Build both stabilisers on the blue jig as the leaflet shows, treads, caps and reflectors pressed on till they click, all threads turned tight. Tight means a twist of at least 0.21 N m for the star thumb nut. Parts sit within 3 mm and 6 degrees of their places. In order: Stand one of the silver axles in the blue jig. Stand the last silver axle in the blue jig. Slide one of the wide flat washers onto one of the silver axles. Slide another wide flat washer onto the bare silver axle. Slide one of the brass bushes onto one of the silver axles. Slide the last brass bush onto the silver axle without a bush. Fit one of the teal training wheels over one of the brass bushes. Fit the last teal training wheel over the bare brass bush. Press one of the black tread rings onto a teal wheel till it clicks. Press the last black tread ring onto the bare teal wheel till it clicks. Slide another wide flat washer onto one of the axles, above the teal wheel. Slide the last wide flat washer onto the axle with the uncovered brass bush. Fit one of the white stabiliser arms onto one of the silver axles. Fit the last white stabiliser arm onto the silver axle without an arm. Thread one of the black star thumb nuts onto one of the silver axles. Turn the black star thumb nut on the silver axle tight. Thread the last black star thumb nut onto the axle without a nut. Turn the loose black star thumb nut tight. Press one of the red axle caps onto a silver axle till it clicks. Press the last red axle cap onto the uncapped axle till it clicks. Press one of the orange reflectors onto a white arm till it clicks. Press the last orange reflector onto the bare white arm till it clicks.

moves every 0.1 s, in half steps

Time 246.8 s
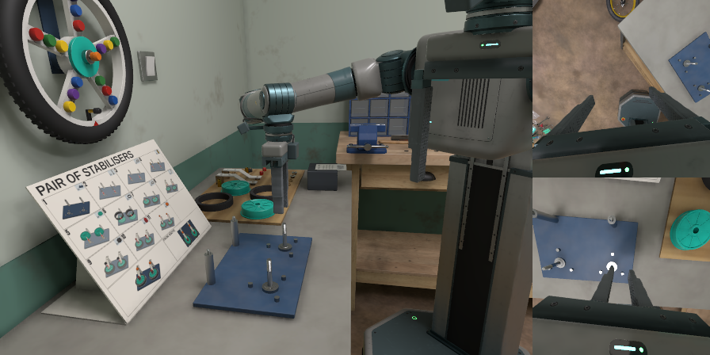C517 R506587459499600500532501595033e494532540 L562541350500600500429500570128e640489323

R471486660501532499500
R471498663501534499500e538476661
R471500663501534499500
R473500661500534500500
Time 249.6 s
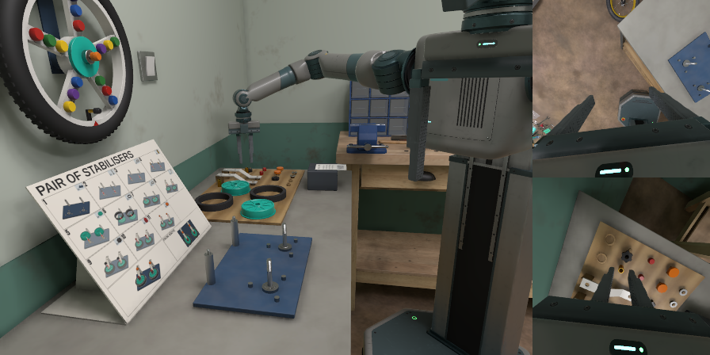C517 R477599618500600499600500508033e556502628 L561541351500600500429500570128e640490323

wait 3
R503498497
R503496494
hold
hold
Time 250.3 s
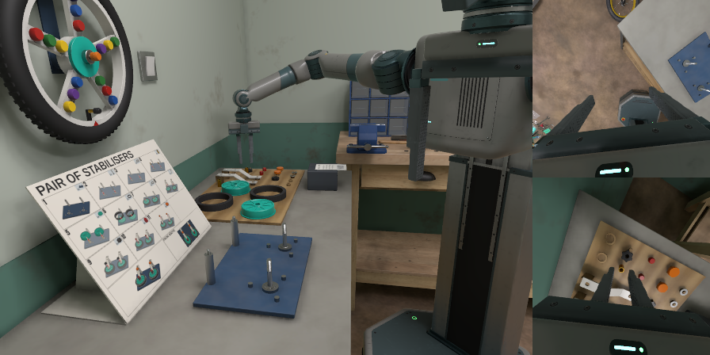C517 R477599617500600499600500508033e556502628 L561541351500600500429500570128e640490323

hold
R504510498
R504524498
R504536498
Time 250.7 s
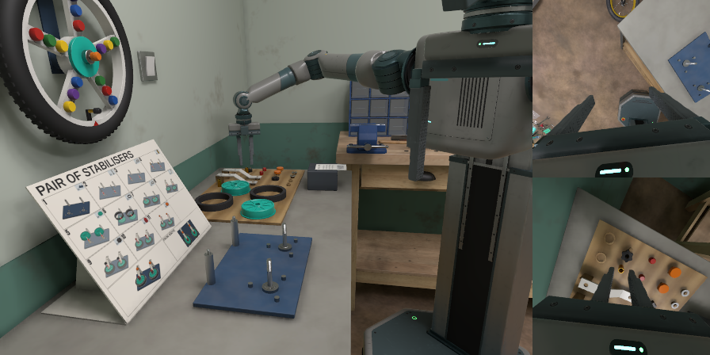C517 R477602617500600499600500508033e556502628 L561541351500600500429500570128e640490323

R501540499
R501536499
R503526500
R503514500
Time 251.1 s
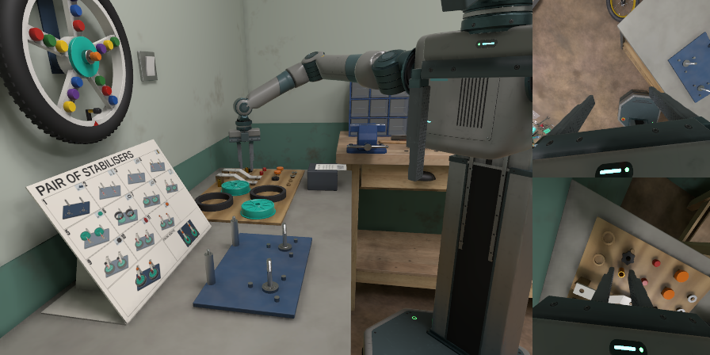C517 R477607617500600499600500508033e554504627 L561541351500600500429500570128e640490323

hold
hold
hold
R501498499501500501475
hold
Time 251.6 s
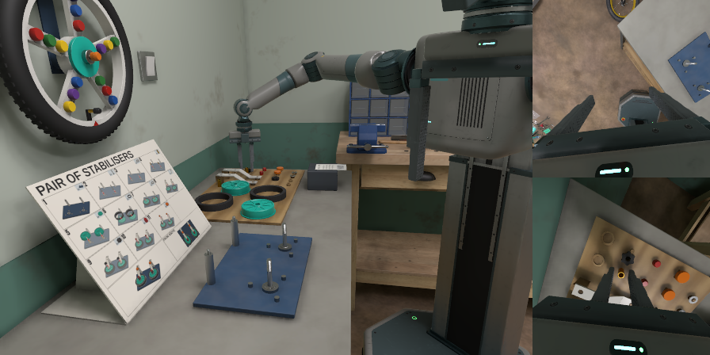C517 R477609617500600500600500508032e553504627 L561541351500600500429500570128e640490323

hold
hold
hold
R503496500500500500494
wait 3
R503472500
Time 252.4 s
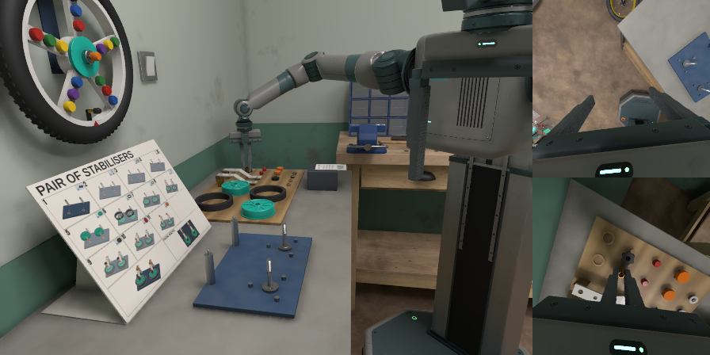C517 R477608617500600500600500508014e554504627 L561541351500600500429500570128e640490323

R501442499
R502402489500498500500e527492511
R506376470500494500500e527492511
R511384429500486500500e516492506
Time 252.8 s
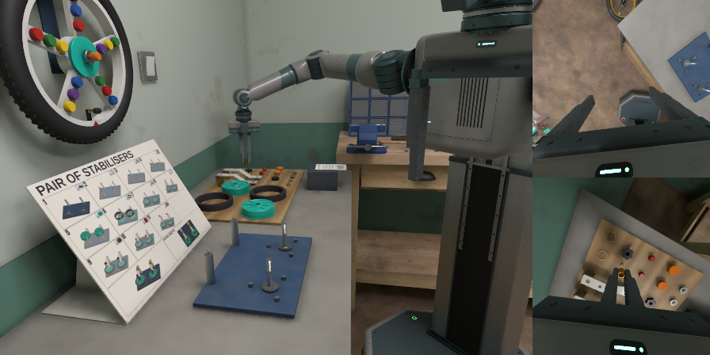C517 R477595615499600500600501510014e558502628 L561541351500600500429500570128e640490323

R516410390500480497500e499494499
R517448356500474497500e474508490
R520474340500472497500
R520488335499472499500
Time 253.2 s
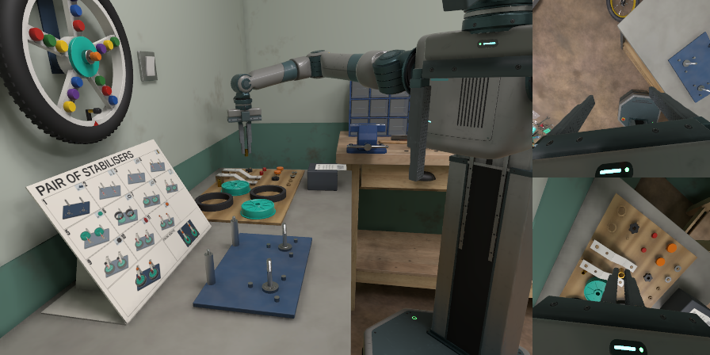C517 R479584593500600501597500523014e556502628 L561541351500600500429500570128e640489323

R521492333499472499500
R521492333497472500500
R521494333500472500500
R520494335500472500500
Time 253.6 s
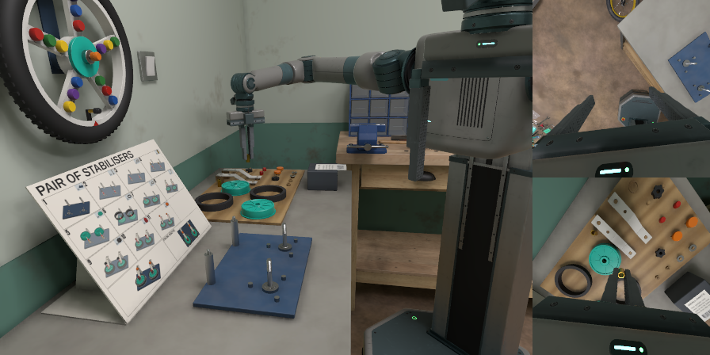C517 R482583565500600500592500539014e545507622 L561541351500600500429500570128e640489323

R520494335499472499500
R520494335497472500500
R522494336497472500500
R522494336500472500500e396546400
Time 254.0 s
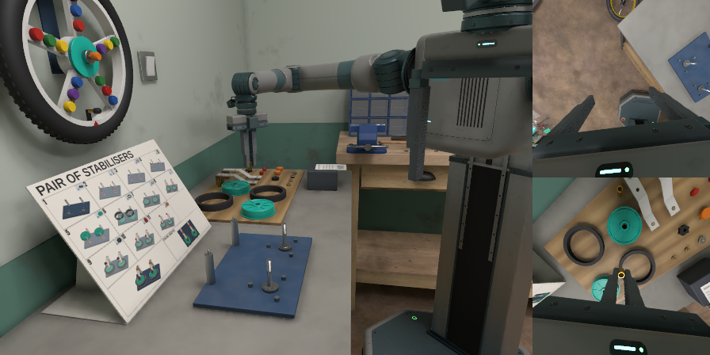C517 R485582540500600500586500552014e528516610 L561541351500600500429500570128e640489323

R520494335500472500500
R520492335500472500500
R520494335500472500500
R520494335499474501500
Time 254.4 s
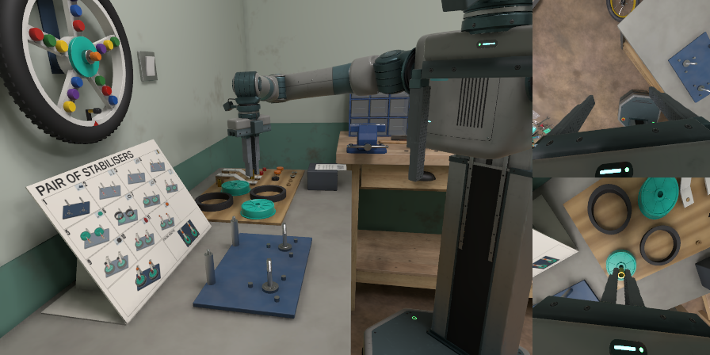C517 R488581508500600501574499567014e511523590 L561541351500600500429500570128e640489323

R520494335499472501500
R522494336499472501500e431518343
R522494336499472499500
R522494336500472500500
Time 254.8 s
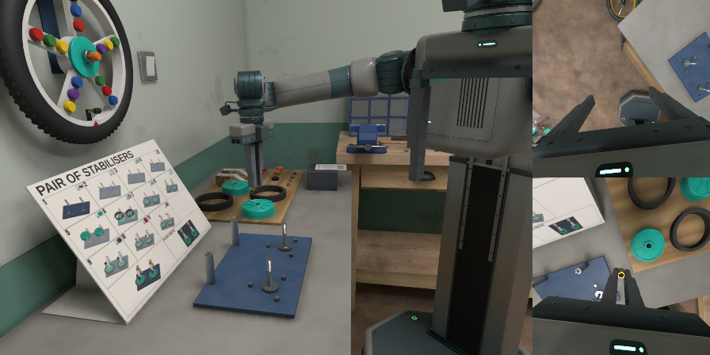C517 R491581484500600501564500577014e498527563 L561541351500600500429500570128e640490323

R522494336499472501500
R520494335499472501500
R519494336497472500500
R519492336497472500500
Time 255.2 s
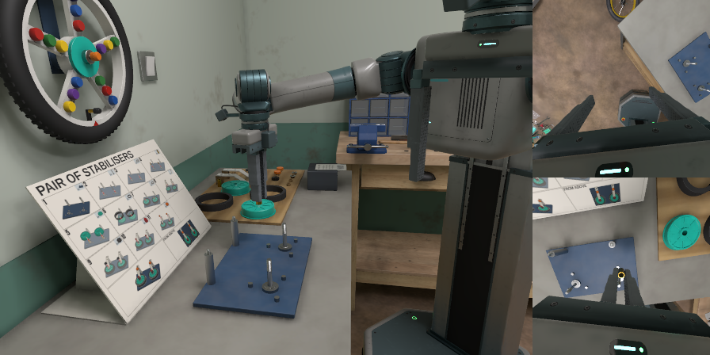C517 R494580455500600501550499586014e493528534 L562541351500600500429500570128e640490323

R520494338499472501500
R520496338497472503500e517486335
R519502339497474503500e527488341
R517516353497476503500e534494361
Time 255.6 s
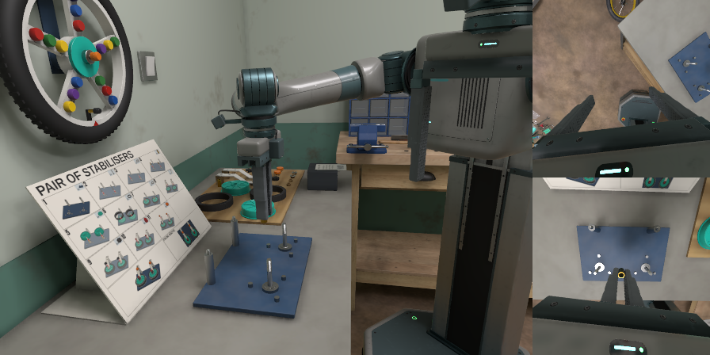C517 R497580423501600501534499594014e495526506 L562541351500600500429500570128e640489323

R514534378497478500500e537506382
R509544419496484502500
R502544459
R501532487
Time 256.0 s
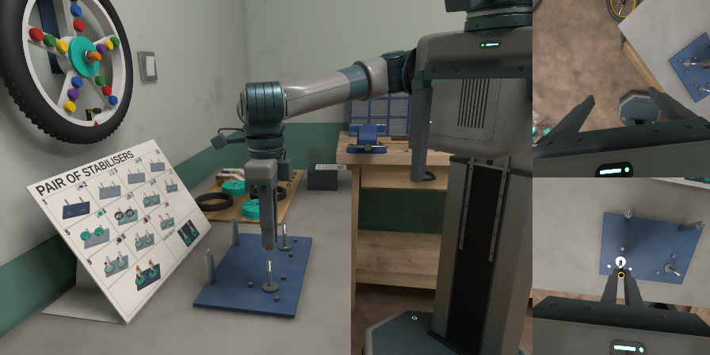C517 R499585406500600501524499597014e500528491 L562541350500600500429500570128e640489323

hold
R500504503500500500500
hold
hold
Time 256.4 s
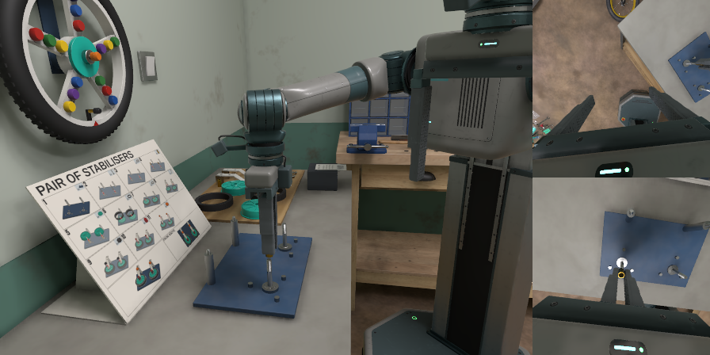C517 R499588406500600500523500597014e501529491 L562541351500600500429500570128e641489323

hold
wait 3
R502498504
R502498507
hold
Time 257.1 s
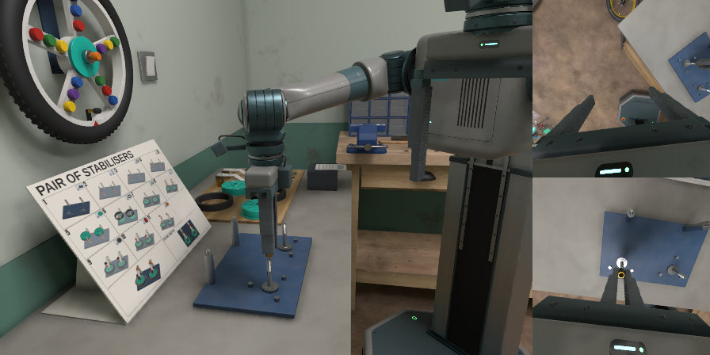C517 R499588406500600500523500597014e500529491 L562541350500600500429500570128e641489323

R500498506
hold
hold
R500500503
R500504503
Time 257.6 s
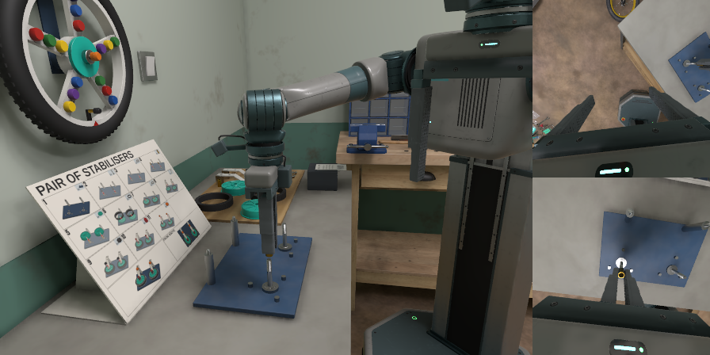C517 R499589406500600500523500597014e500529491 L562541351500600500429500570128e640489323

R500508503
R500510503
R500512503
R500512503
